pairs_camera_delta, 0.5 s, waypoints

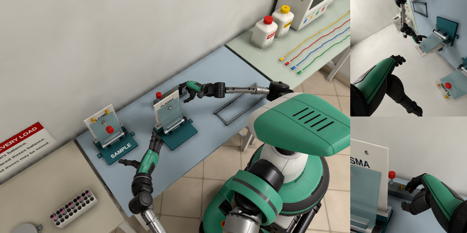R 40 -101 1354, -49 51 70, -54 -81 21, 34, tips 15 22 125, 24 71 126, 7 71 125, -10 40 66, -21 39 60. L -136 116 962, -60 -50 63, -78 54 -31, 96, tips 15 27 114, 21 -121 115, 4 -122 115, -13 -122 112, -28 -117 92. Base. Camera 1201, -3 -53 -85

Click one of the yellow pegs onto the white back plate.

R: position x=-40 y=-49 z=+24 rotation rx=+2.8 ry=+16.8 rz=-10.7 thumb thumb_x=-1 thumb_y=+0 thumb_z=+0 index index_x=+0 index_y=+0 index_z=+0 middle middle_x=+0 middle_y=+0 middle_z=+0 ring ring_x=+0 ring_y=+0 ring_z=+0 little little_x=+1 little_y=+0 little_z=-1 | L: thumb thumb_x=+0 thumb_y=+1 thumb_z=-1 index index_x=+0 index_y=+0 index_z=+0 middle middle_x=+0 middle_y=+0 middle_z=+0 ring ring_x=+0 ring_y=+0 ring_z=+0 little little_x=+0 little_y=-2 little_z=-1 | base forward=+0 left=+0 turn_left=+0.0
